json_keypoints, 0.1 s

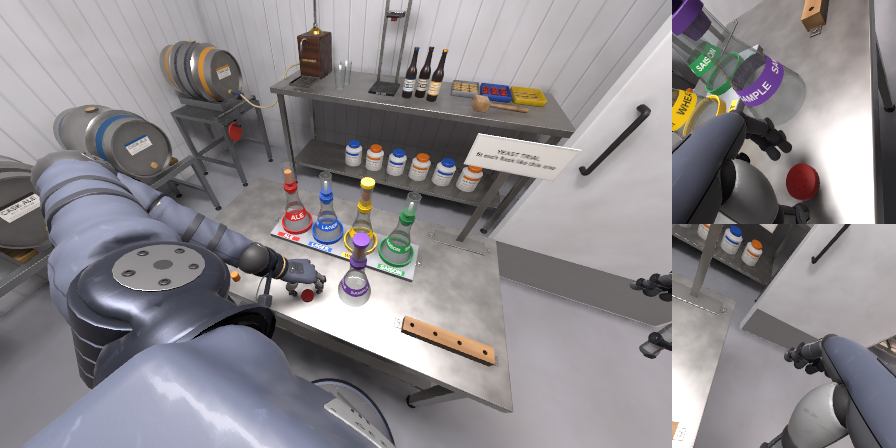R 498 -239 342, 0 0 -100, 100 0 0, 96, tips 15 -12 123, 21 106 124, 4 106 125, -13 107 122, -28 104 102. L 286 305 45, 0 0 -100, -79 62 0, 54, tips 15 -12 124, 23 -82 125, 6 -81 125, -10 -40 66, -21 -39 60. Head 39 48. Camera 111 49 684, 52 42 -75, 63 -78 0
{"right": {"points": [498.4, -239.3, 461.8, 440.4, -239.2, 341.8, 556.4, -239.2, 341.8], "thumb": [14.9, -12.0, 123.1], "index": [21.1, 105.6, 124.2], "middle": [4.0, 106.3, 125.3], "ring": [-12.5, 106.7, 121.6], "little": [-28.1, 104.4, 102.2]}, "left": {"points": [285.9, 304.7, 165.2, 256.7, 327.8, 45.3, 315.1, 282.1, 45.2], "thumb": [15.1, -12.2, 124.2], "index": [23.4, -81.5, 125.5], "middle": [6.0, -81.3, 125.1], "ring": [-9.9, -40.1, 66.4], "little": [-21.4, -39.0, 60.0]}, "head": [0.679, 0.846]}

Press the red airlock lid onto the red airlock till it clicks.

{"right": {"points": [498.8, -239.0, 461.6, 440.8, -238.9, 341.7, 556.8, -239.0, 341.6]}, "left": {"points": [285.9, 304.6, 144.6, 259.9, 325.1, 24.6, 311.7, 284.6, 24.5], "thumb": [15.0, -18.9, 124.2], "index": [23.4, -75.2, 125.5], "middle": [6.0, -74.8, 125.1], "ring": [-9.7, -40.2, 65.8], "little": [-20.9, -39.1, 59.3]}, "head": [0.682, 0.845]}
